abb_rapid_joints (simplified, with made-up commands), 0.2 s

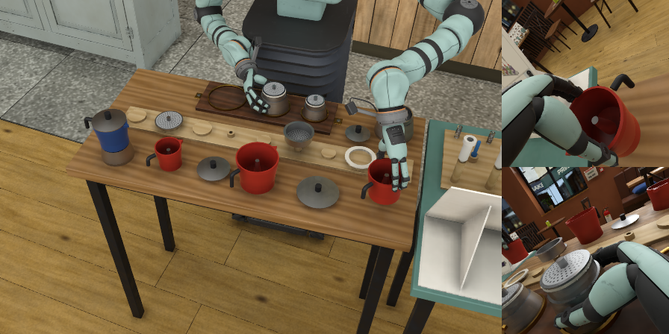R joints -4 16 -36 121 12 -29 88, 375 12 839, 23 93 -28, 97 -24 0, 71, tips 13 -2 105, 18 79 106, 3 84 105. L joints 71 62 -63 83 73 -86 100, 636 343 907, 0 1 -100, -85 -53 -1, 76, tips 12 6 104, 18 -84 105, 3 -82 105. Torso joints 226. Base. Camera 1501 292 1788, -66 -20 -73, -28 96 -1
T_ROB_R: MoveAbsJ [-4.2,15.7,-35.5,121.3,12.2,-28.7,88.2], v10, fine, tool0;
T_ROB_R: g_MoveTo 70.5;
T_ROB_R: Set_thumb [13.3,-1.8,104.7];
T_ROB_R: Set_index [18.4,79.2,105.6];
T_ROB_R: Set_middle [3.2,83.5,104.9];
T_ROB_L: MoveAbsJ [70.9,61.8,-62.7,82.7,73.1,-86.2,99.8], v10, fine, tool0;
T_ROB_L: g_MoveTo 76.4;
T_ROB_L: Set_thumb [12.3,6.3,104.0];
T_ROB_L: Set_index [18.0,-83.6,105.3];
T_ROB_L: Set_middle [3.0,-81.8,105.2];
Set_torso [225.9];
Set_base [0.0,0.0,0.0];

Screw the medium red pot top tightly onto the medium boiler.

T_ROB_R: MoveAbsJ [-4.2,15.7,-35.5,121.3,12.2,-28.6,88.1], v10, fine, tool0;
T_ROB_R: g_MoveTo 55.6;
T_ROB_R: Set_thumb [13.9,30.5,102.9];
T_ROB_R: Set_index [17.8,60.5,105.6];
T_ROB_R: Set_middle [3.2,70.0,104.9];
T_ROB_L: MoveAbsJ [71.1,66.0,-60.9,92.3,75.9,-86.0,95.2], v300, fine, tool0;
T_ROB_L: g_MoveTo 61.4;
T_ROB_L: Set_thumb [13.4,-22.7,105.5];
T_ROB_L: Set_index [16.9,-64.6,107.1];
T_ROB_L: Set_middle [3.7,-72.4,105.1];
